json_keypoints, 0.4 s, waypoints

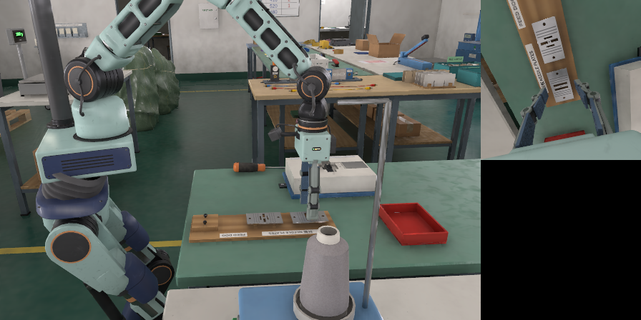R 473 -319 57, 0 0 -100, 27 96 0, 66. Base. Camera 80 -1041 480, 28 89 -36, 95 -31 -2
{"arm": {"points": [472.9, -319.3, 176.6, 461.3, -360.6, 56.6, 484.3, -277.6, 56.7]}, "base": [0.0, 0.0, 0.000]}

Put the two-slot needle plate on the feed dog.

{"arm": {"points": [473.4, -319.7, 174.0, 461.5, -360.9, 53.9, 484.6, -277.9, 54.0]}, "base": [-0.2, 0.3, 0.000]}
